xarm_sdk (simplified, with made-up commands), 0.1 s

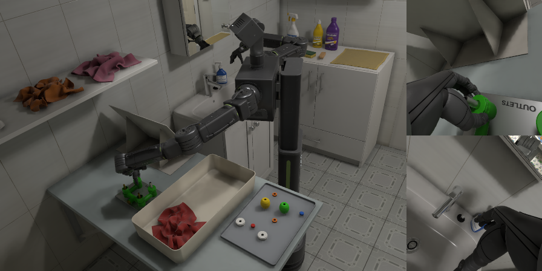R 273 -536 207, 0 0 -100, 90 -43 0, 81, tips 13 -10 103, 18 89 104, 3 90 105, -11 90 102, -24 88 86. L 540 457 53, 0 -1 -100, -41 91 -1, 29, tips 14 -17 104, 20 -59 105, 5 -59 105, -9 -35 47, -18 -35 43. Base. Camera -204 1449 1038, 30 -78 -55, -95 -29 -11
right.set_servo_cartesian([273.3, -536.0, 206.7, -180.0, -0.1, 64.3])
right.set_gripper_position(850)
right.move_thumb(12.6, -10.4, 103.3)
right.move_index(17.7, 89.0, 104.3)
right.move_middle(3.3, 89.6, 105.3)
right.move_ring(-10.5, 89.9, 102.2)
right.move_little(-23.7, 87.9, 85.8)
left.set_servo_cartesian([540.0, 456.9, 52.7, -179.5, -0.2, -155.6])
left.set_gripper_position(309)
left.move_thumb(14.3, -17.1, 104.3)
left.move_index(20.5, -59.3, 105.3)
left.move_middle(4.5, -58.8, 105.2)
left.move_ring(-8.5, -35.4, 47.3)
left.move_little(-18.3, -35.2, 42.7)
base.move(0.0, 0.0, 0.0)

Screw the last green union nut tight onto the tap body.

right.set_servo_cartesian([272.9, -536.0, 206.8, -180.0, -0.1, 64.3])
right.move_thumb(12.5, -10.3, 103.3)
left.set_servo_cartesian([539.9, 456.6, 53.8, -179.6, -0.2, -155.9])
left.set_gripper_position(308)
left.move_thumb(14.3, -16.1, 104.3)
left.move_index(20.5, -60.3, 105.3)
left.move_middle(4.5, -59.8, 105.1)
left.move_ring(-8.6, -35.5, 47.0)
left.move_little(-17.9, -34.8, 42.8)
